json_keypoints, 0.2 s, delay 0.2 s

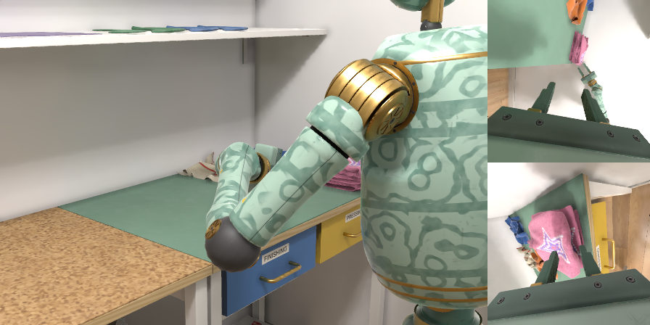R 429 -529 887, 65 -1 -76, -76 0 -65, 40. L 427 -38 944, 9 -94 -33, 0 -33 94, 51. Base. Camera -367 1055 1312, 63 -74 -24, -76 -64 0
{"right": {"points": [351.1, -527.0, 978.3, 452.3, -528.6, 907.1, 406.6, -528.9, 867.7]}, "left": {"points": [416.4, 74.6, 984.0, 427.0, -50.0, 977.8, 427.0, -26.3, 910.7]}, "base": [0.0, 0.0, 0.000]}

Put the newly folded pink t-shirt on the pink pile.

{"right": {"points": [359.7, -526.7, 1013.9, 451.2, -528.2, 931.6, 406.4, -528.4, 900.1]}, "left": {"points": [416.6, 74.6, 983.9, 427.1, -49.9, 977.7, 427.2, -26.3, 910.6]}, "base": [0.2, 0.0, 0.000]}
